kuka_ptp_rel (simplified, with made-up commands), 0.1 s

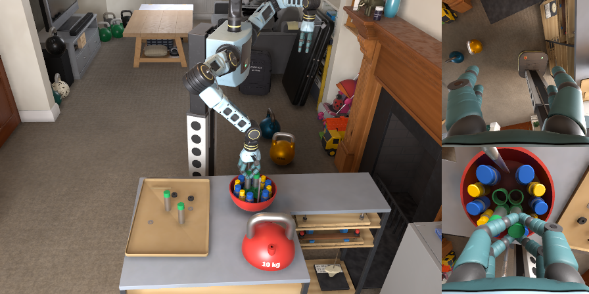R joints 29 104 -76 122 -106 45 -6, 258 -440 155, 0 0 -100, -84 -54 0, 0, tips 19 -2 128, 19 10 130, -19 6 129, -19 -6 130. L joints 151 67 -125 119 120 -99 138, 367 271 506, 0 0 -100, 0 -100 0, 112, tips 19 66 131, 19 -66 131, -19 -66 131, -19 66 131. Torso joints 770. Base. Camera 504 -1710 1158, -24 80 -56, 96 30 2

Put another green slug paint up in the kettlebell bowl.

R: PTP_REL {A1 -0.11, A2 -0.38, A3 -0.01, A4 -0.27, A5 -0.25, A6 -0.04, A7 0.18}
